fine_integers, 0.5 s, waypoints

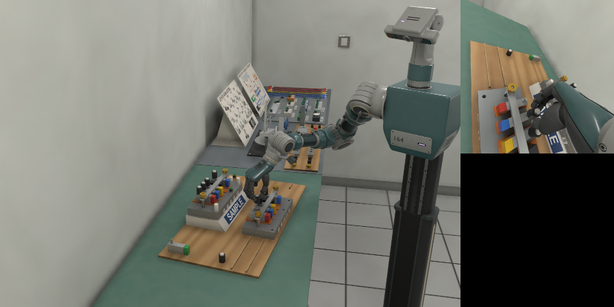R 305 -452 119, 2 -2 -100, 92 -40 2, 15, tips 15 31 124, 24 61 126, 6 62 125, -10 41 63, -21 40 57. Base. Camera 1581 572 959, -69 -62 -38, -67 74 -1
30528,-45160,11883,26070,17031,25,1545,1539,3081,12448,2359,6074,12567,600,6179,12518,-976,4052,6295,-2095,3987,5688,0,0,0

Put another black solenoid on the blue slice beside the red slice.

30508,-45225,10682,26057,17021,33,0,1546,3418,12355,2375,5889,12468,598,6067,12508,-972,4038,6241,-2063,4023,5596,-1,1,-1
